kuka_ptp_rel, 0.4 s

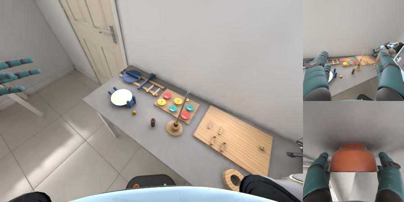R joints 20 84 -79 55 -122 48 -146, 147 -820 819, -35 -65 -67, 88 -47 -1, 112, tips 19 -66 131, 19 66 131, -19 66 131, -19 -66 131. L joints 3 50 37 100 -47 91 -128, 412 346 1231, 34 -94 -7, -90 -34 26, 112, tips 19 66 131, 19 -66 131, -19 -66 131, -19 66 131. Torso joints 750. Base. Camera 126 -6 1443, 61 -4 -79, -7 -100 0

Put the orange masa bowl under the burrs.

R: PTP_REL {A1 0.04, A2 -0.26, A3 0.08, A4 -0.61, A5 0.21, A6 -0.13, A7 -0.46}
R: GRIP(111.3)
